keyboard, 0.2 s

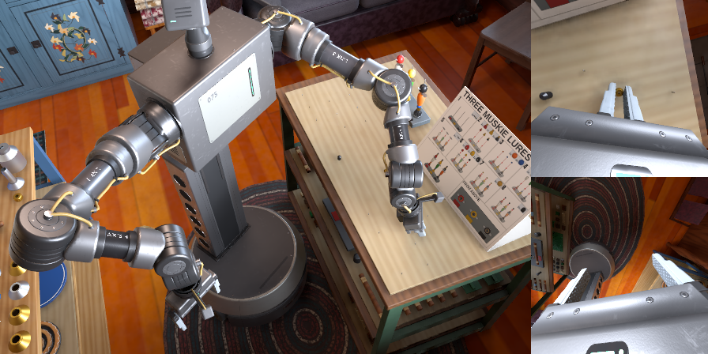R -266 1114 448, 0 100 0, -64 0 -77, 110. L 367 1318 753, 40 91 -7, -17 -1 -99, 15. Base. Camera 1355, -7 80 60, 100 9 0

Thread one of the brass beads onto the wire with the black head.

L> d2 r19 w15 x3
